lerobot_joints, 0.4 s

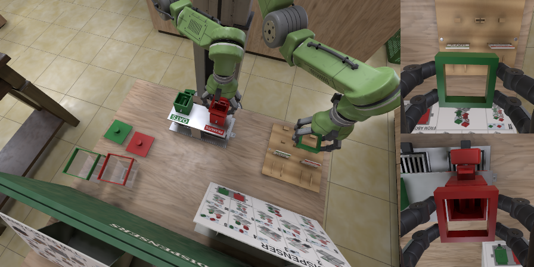R joints -51 -12 70 46 48 -132 10, 352 140 1000, 0 0 -100, 1 100 0, 59, tips 18 -38 146, 18 37 146, -18 37 146, -18 -38 146. L joints 40 -19 68 60 54 -141 -77, 386 455 1005, 0 1 -100, 3 100 1, 59, tips 18 36 146, 18 -39 146, -18 -39 146, -18 36 146. Torso joints 844. Base. Camera 712 217 1575, -37 -17 -91, -34 94 -4
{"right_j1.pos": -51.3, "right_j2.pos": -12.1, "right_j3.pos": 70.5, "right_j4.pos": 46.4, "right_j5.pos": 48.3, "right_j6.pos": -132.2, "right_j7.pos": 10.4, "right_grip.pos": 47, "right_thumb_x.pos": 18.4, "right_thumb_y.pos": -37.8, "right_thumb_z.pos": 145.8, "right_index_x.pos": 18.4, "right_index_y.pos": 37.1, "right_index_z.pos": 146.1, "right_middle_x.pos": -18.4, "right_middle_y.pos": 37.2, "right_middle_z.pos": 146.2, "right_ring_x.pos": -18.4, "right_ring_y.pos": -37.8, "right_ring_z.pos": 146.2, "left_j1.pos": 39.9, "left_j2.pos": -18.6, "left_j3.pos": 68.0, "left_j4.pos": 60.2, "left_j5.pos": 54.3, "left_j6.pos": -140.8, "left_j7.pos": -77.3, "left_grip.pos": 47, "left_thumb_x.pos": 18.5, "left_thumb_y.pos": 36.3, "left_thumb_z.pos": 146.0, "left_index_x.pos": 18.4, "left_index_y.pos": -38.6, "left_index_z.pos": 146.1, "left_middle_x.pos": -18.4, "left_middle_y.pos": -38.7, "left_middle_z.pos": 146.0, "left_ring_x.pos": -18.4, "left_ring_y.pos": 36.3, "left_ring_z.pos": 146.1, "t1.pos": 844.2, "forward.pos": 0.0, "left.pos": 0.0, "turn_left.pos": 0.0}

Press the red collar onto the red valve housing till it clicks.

{"right_j1.pos": -48.7, "right_j2.pos": -13.1, "right_j3.pos": 68.7, "right_j4.pos": 48.0, "right_j5.pos": 50.0, "right_j6.pos": -128.7, "right_j7.pos": 6.4, "right_grip.pos": 35, "right_thumb_x.pos": 18.4, "right_thumb_y.pos": -2.6, "right_thumb_z.pos": 134.3, "right_index_x.pos": 18.4, "right_index_y.pos": -12.4, "right_index_z.pos": 124.9, "right_middle_x.pos": -18.4, "right_middle_y.pos": -12.9, "right_middle_z.pos": 124.4, "right_ring_x.pos": -18.4, "right_ring_y.pos": 12.6, "right_ring_z.pos": 124.5, "left_j1.pos": 39.9, "left_j2.pos": -18.6, "left_j3.pos": 68.1, "left_j4.pos": 60.2, "left_j5.pos": 54.3, "left_j6.pos": -140.9, "left_j7.pos": -77.3, "left_grip.pos": 35, "left_thumb_x.pos": 18.5, "left_thumb_y.pos": 1.6, "left_thumb_z.pos": 133.6, "left_index_x.pos": 18.4, "left_index_y.pos": 12.5, "left_index_z.pos": 124.9, "left_middle_x.pos": -18.4, "left_middle_y.pos": 11.9, "left_middle_z.pos": 124.9, "left_ring_x.pos": -18.4, "left_ring_y.pos": -13.3, "left_ring_z.pos": 124.0, "t1.pos": 844.2, "forward.pos": 0.1, "left.pos": 0.1, "turn_left.pos": 0.0}
